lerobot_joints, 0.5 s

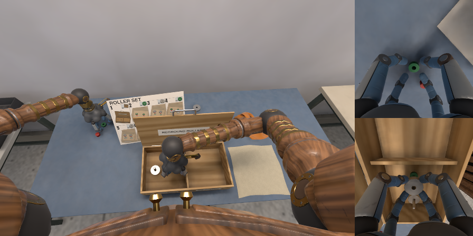R joints 35 52 -122 130 42 -94 -30, 307 1 100, 0 0 -100, -71 71 0, 47, tips 0 -34 179, 34 0 179, 0 33 178, -34 0 178. L joints 63 73 -119 84 -107 61 -60, 636 459 25, 0 0 -100, 0 -100 0, 53, tips 0 36 179, 36 0 179, 0 -37 179, -36 0 178. Torso joints 495. Base. Camera 105 -2 924, 51 -4 -86, -7 -100 0
{"right_j1.pos": 35.1, "right_j2.pos": 52.5, "right_j3.pos": -122.0, "right_j4.pos": 130.5, "right_j5.pos": 42.1, "right_j6.pos": -94.4, "right_j7.pos": -30.3, "right_grip.pos": 24, "right_thumb_x.pos": 0.0, "right_thumb_y.pos": -33.6, "right_thumb_z.pos": 178.8, "right_index_x.pos": 33.6, "right_index_y.pos": -0.2, "right_index_z.pos": 179.1, "right_middle_x.pos": 0.3, "right_middle_y.pos": 33.4, "right_middle_z.pos": 178.5, "right_ring_x.pos": -33.6, "right_ring_y.pos": -0.5, "right_ring_z.pos": 178.2, "left_j1.pos": 62.8, "left_j2.pos": 72.7, "left_j3.pos": -118.5, "left_j4.pos": 84.0, "left_j5.pos": -106.7, "left_j6.pos": 61.0, "left_j7.pos": -60.2, "left_grip.pos": 27, "left_thumb_x.pos": 0.0, "left_thumb_y.pos": 36.0, "left_thumb_z.pos": 178.7, "left_index_x.pos": 36.1, "left_index_y.pos": -0.2, "left_index_z.pos": 178.7, "left_middle_x.pos": -0.2, "left_middle_y.pos": -36.5, "left_middle_z.pos": 179.0, "left_ring_x.pos": -35.7, "left_ring_y.pos": 0.3, "left_ring_z.pos": 178.5, "t1.pos": 495.1, "forward.pos": 0.0, "left.pos": 0.0, "turn_left.pos": 0.0}

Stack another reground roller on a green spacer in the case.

{"right_j1.pos": 35.2, "right_j2.pos": 52.5, "right_j3.pos": -122.5, "right_j4.pos": 129.5, "right_j5.pos": 42.3, "right_j6.pos": -93.4, "right_j7.pos": -31.3, "right_grip.pos": 17, "right_thumb_x.pos": 1.0, "right_thumb_y.pos": -20.5, "right_thumb_z.pos": 172.9, "right_index_x.pos": 14.6, "right_index_y.pos": -2.6, "right_index_z.pos": 171.1, "right_middle_x.pos": 1.5, "right_middle_y.pos": 15.8, "right_middle_z.pos": 170.7, "right_ring_x.pos": -18.5, "right_ring_y.pos": -1.2, "right_ring_z.pos": 171.2, "left_j1.pos": 62.8, "left_j2.pos": 72.7, "left_j3.pos": -118.5, "left_j4.pos": 84.0, "left_j5.pos": -106.7, "left_j6.pos": 61.0, "left_j7.pos": -60.2, "left_grip.pos": 27, "left_thumb_x.pos": 0.0, "left_thumb_y.pos": 36.0, "left_thumb_z.pos": 178.5, "left_index_x.pos": 36.6, "left_index_y.pos": -0.3, "left_index_z.pos": 178.5, "left_middle_x.pos": -0.2, "left_middle_y.pos": -36.8, "left_middle_z.pos": 178.5, "left_ring_x.pos": -36.0, "left_ring_y.pos": 0.3, "left_ring_z.pos": 178.6, "t1.pos": 495.1, "forward.pos": 0.0, "left.pos": 0.0, "turn_left.pos": 0.0}
